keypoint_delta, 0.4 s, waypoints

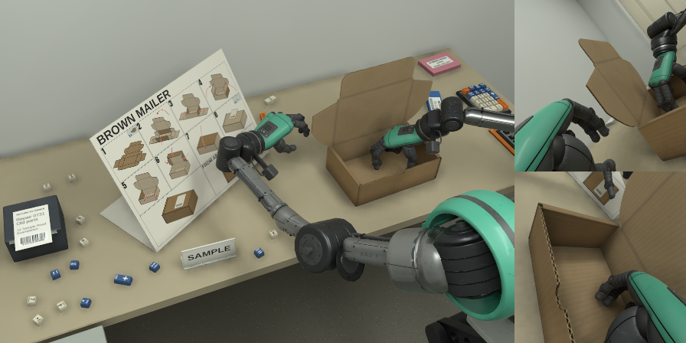R 340 1072 1098, 0 100 0, -92 0 39, 59, tips 15 9 124, 24 84 125, 6 82 125, -10 41 64, -21 39 58. L 96 983 1106, 50 74 46, -53 68 -51, 30, tips 15 -24 124, 24 -69 126, 6 -69 125, -10 -40 66, -22 -39 60. Base. Camera 1089, 0 70 71, 100 0 0

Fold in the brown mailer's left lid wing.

R502513500496500500504501496t501501500i500499500m500502500r500500500l501500499 L517502499502496502497503498t500499499i500500500m500500499r500500499l500500500 B500500500
